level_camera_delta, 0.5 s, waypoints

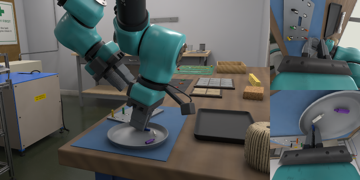R 6 202 537, -29 94 16, -46 1 -89, 5. L -30 116 617, 68 73 -8, 66 -66 -37, 22. Camera 224, 0 22 98, 100 2 0

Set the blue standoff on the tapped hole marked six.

R501465502495517505495
